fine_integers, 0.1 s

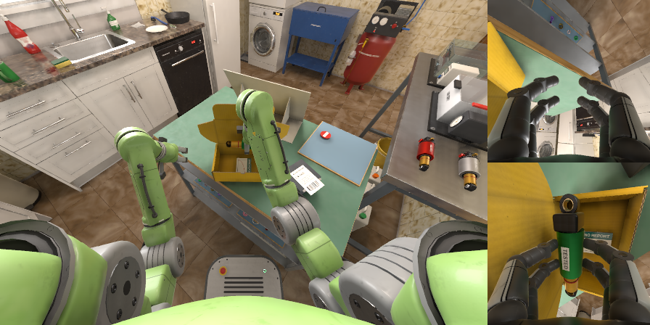R 551 -32 958, 36 -2 -93, -93 3 -37, 33, tips 19 -22 146, 18 28 146, -18 28 146, -18 -22 146. L 512 273 922, 53 0 -85, 1 100 0, 30, tips 18 23 146, 18 -23 147, -18 -23 146, -18 23 147. Base. Head 0 54. Camera 106 1 1447, 58 0 -81, 0 -100 0
55113,-3175,95830,-19836,20605,-3962,3333,1853,-2150,14570,1842,2783,14598,-1842,2788,14591,-1842,-2154,14592,51204,27277,92208,86,25888,-36,2978,1804,2254,14625,1842,-2324,14658,-1842,-2273,14629,-1842,2259,14673,0,0,0,9,9491

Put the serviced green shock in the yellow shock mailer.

55450,-787,95886,-19958,20275,-3915,1841,1851,522,13379,1842,-1201,12808,-1842,-1129,12806,-1842,1621,12602,51208,27344,92177,95,25881,-45,2963,1807,2189,14635,1842,-2335,14652,-1842,-2285,14625,-1842,2262,14679,-10,12,6,13,9490
